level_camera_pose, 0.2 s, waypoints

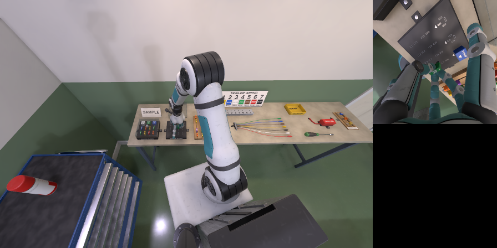R -59 772 533, 0 100 1, 100 0 2, 3, tips 0 -11 146, 95 -31 143, 6 7 146, -5 7 147, -96 -31 142. Base. Camera 1723, 0 81 58, 100 0 0
R485693383500600501600500502003t500500500i500500500m500500500r500500500l500500500 B500500500

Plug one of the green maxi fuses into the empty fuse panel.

R476693380501600500600499502029t500534471i496501502m482475475r519473473l502501501
